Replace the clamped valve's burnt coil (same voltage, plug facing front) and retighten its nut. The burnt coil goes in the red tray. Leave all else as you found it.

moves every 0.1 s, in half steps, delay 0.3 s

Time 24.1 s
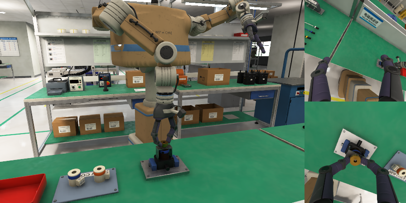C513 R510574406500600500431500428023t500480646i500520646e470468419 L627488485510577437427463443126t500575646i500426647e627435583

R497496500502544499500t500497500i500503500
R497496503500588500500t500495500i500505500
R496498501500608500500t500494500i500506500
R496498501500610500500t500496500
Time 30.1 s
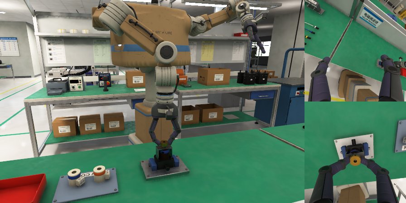C513 R510574406500600500401500483023t500480645i500519646e470468419 L627488485510577437427463443126t500575646i500426647e627435583

R497498503500396500500t500513495i500480492
R497496503502440499500t500504499i500493498
R497496503502488499500t500499500i500501500
R498496501500546500500t500497500i500503500
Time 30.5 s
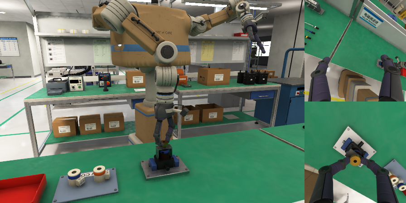C513 R510574406500600500447499415023t500480645i500519646e472466420 L627488485510577437427463443126t500575646i500426647e627435583

R497496500500590500500t500495500i500504500
R496496501500606500500
R494498502500610500500t500498500
R496498501500608500500t500499500i500502500
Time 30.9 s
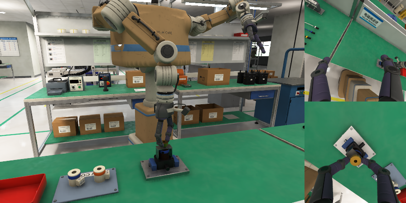C513 R511574406500600500441500419029t500478645i500523646e472465420 L627488485510577437427463443126t500575646i500426647e627435583

R497498500500612500500t500499500i500502500
R497498503500610500500t500498500
R497498503498608501500
R496498501498608501500i500501500
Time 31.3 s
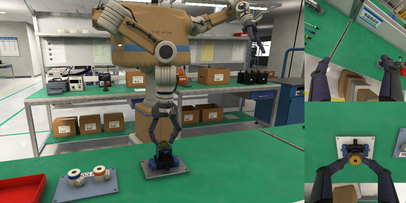C513 R510573406500600500401500489034t500474645i500525646e468470419 L627488485510577437427463443126t500575646i500426647e627435583

R496498501500612500500
R497498503500612500500
R497498503500610500500
R497498500500610500500
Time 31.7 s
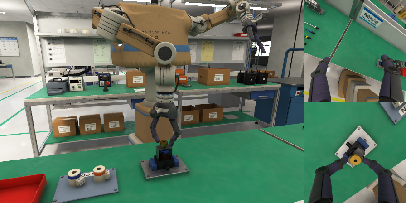C513 R510574406500600500424500565037t500473645i500527646e466475419 L627488485510577437427463443126t500575646i500426647e627435583

R496498501500612500500
R497498503500612500500
R497498503500610500500e504510505
R498496501500608500500
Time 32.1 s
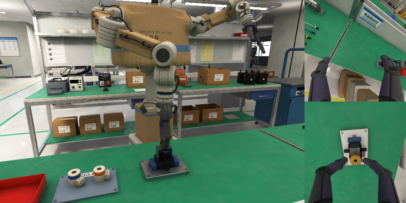C513 R510574406500600500497500600037t500473645i500527646e465480420 L627488485510577437427463443126t500575646i500426647e627435583

R498496501500610500500e504502502
R497498503500610500500e504496499
R496498501498612501500
R496498501500612500500e504500502
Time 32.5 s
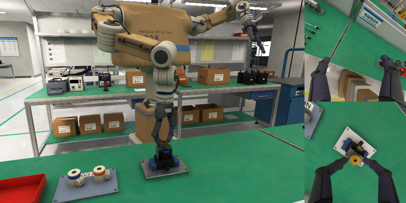C513 R510574406500600501572500570038t500473645i500527646e464483421 L627488485510577437427463443126t500575646i500426647e627435583

R497498503499608498500e504496499
R498496501499610498500e503498500
R497498503500610500500e504500502
R496498501500608500500e506500501
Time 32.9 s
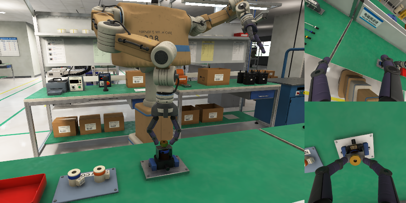C513 R510574406500600500600500494038t500473645i500527646e464483421 L627488485510577437427463443126t500575646i500426647e627435583

R497496500500610500500t500504500i500495500
R497496503500610500500e499510506
R497500503500602500500t500504501
R496500501500562500500t500503501i500495500
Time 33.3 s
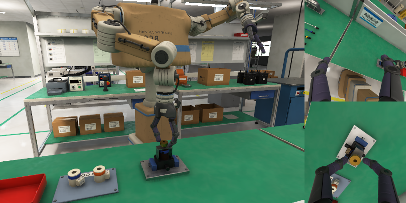C513 R510574406500600500563500422037t500473645i500527646e464483421 L627488485510577437427463443126t500575646i500426647e627435583

R497498503499522498500t500504500
Rt500508497i500488496
Rt500516493i500475489
R498498501500492500500t500520491i500469485
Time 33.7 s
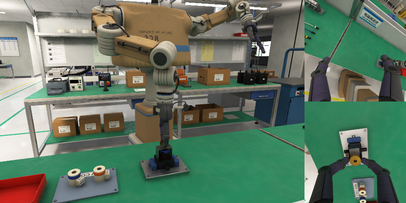C513 R510574406500600500509500400027t500477646i500522647e464485422 L627488485510577437427463443126t500575646i500426647e627435583

R498496501500458500500i500471487
R498496501500422500500t500520492i500470486
R497496500500404500500
R498496501500398500500
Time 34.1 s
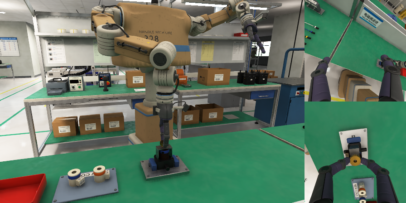C513 R510574406500600500514500401023t500480645i500519646e463486422 L627488485510577437427463443126t500575646i500426647e627435583

R498496501500398500500e509476495
R497496500500398500500t500519492i500472487
R497496500502398499500
R497496500500398500500i500473488
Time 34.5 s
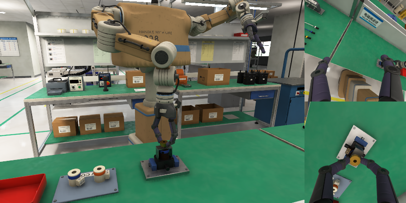C513 R510574406500600500576500435023t500480645i500519646e464483421 L627488485510577437427463443126t500575646i500426647e627435583

R498496501500398500500t500518493
R498496501500396500500
R497496500500398500500e512476498
R497496500500396500500
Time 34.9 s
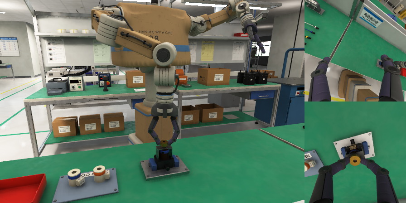C513 R510574406500600500600500506023t500480645i500519646e465479420 L627488485510577437427463443126t500575646i500426647e627435583

R497496500500398500500i500474489
R497496500500398500500
R498496501500398500500
R498496501500398500500e518478503
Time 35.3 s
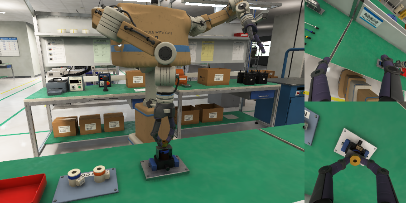C513 R510574406500600500567500574023t500480645i500519646e467474419 L627488485510577437427463443126t500575646i500426647e627435583

R498498501500398500500t500517494i500475489
R497496500500406500500t500516494
R497492503500440497500e503492497
R497490503t500515494i500476490e496500495
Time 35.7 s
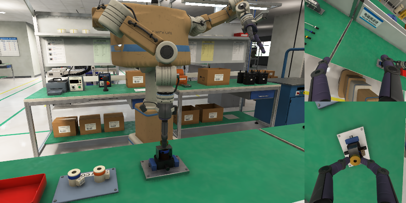C513 R510574406499600500496500600023t500480645i500519646e470469419 L627488485510577437427463443126t500575646i500426647e627435583

R497494500500498500500
hold
R497496503
Ri500477490
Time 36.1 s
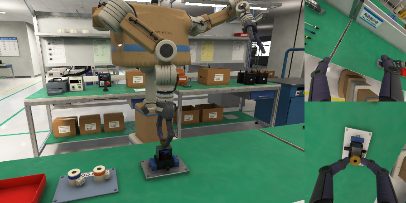C513 R510573406500600500461500592023t500480645i500519646e470467419 L627488485510577437427463443126t500575646i500426647e627435583

hold
R496494501500504500500
R496480501500520500500
R497468503500540500500
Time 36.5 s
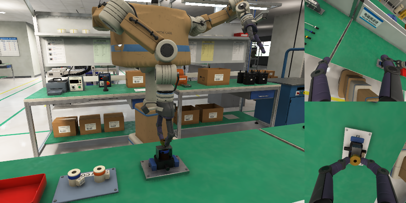C513 R510573406500600500461500592023t500480645i500519646e470467419 L627488485510577437427463443126t500575646i500426647e627435583

R493472511500550500500
R489484522500554500500
R482498538500566500500
R476508553500580500500
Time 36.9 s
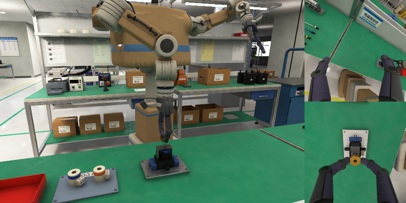C513 R510568406500600500481500598023t500480645i500519646e468465418 L627488485510577437427463443126t500575646i500426647e627435583

R471514559500592500500
R471514562500596500500e473534499
R472514561500594500500e477530500
R475514558502592499500e481532502
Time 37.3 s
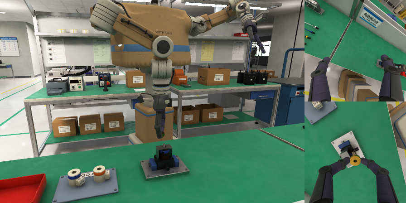C513 R506569415500600500534500594023t500480645i500519646e463468416 L627488485510577437427463443126t500575646i500426647e627435583

R479516548502582499500e485532504
R484522534500574500500
R488538517500578500500
R495554507500584500500
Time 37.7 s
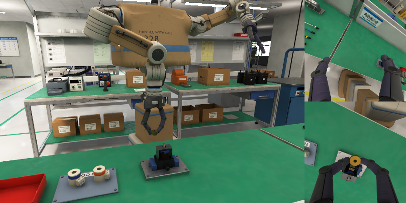C513 R501573428500600500586500551023t500480645i500519646e457475416 L627488485510577437427463443126t500575646i500426647e627435583

R498562501500588500500
R497562500500588500500
R496556501499576498500
R497544503499556498500
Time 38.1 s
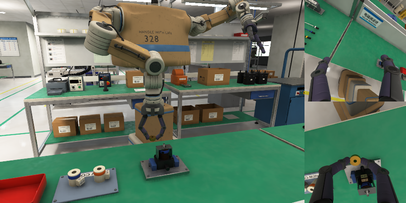C513 R500583431499600500600501492023t500480645i500519646e455485419 L627488485510577437427463443126t500575646i500426647e627435583

R498534501499532498500e506520513
R497524500499512498500t500511496i500482493
R497514500t500504499i500494498
Rt500499500i500501500
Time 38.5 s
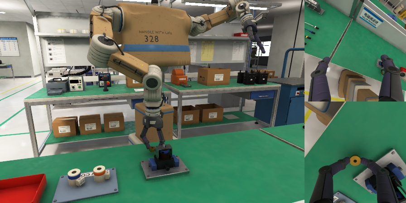C513 R500594431499600500583501445023t500480645i500519646e455495424 L627488485510577437427463443126t500575646i500426647e627435583

Rt500497500i500503500
Rt500495500i500505500
Rt500490500i500510500
Rt500492500
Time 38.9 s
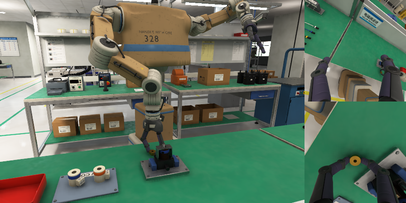C513 R500597431500600500582500443026t500478646i500521646e456497425 L627488485510577437427463443126t500575646i500426647e627435583

Ri500506500
hold
R497494503502502499500
R497474503503504497500
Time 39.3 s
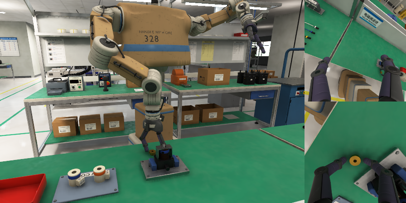C513 R500597431500600500582500443044t500469646i500530646e455497425 L627488485510577437427463443126t500575646i500426647e627435583

R497452500507508492500t500494500i500507500
R495448497515520480500t500493500
R495452494525534467500
R495456494530542461500
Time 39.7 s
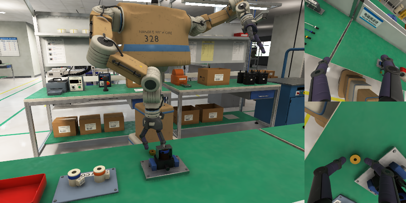C513 R500594431502600501581500441046t500468646i500531646e454496424 L627488485510577437427463443126t500575646i500426647e627435583

R495454494530544458500
R496456495529542459500e397492516
R496456495527544460500
R498462491521548462500
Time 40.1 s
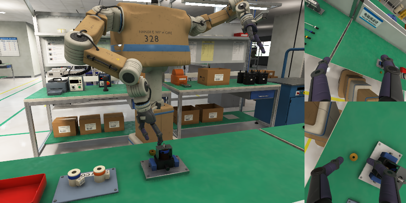C513 R500583430527595515562494422059t500462646i500537646e435492422 L627488485510577437427463443126t500575646i500426647e627435583

R501470489516554466500t500494500i500506500
R503480487510558474500t500492500i500509500
R506488485505562481500i500508500
R507494484500564487500
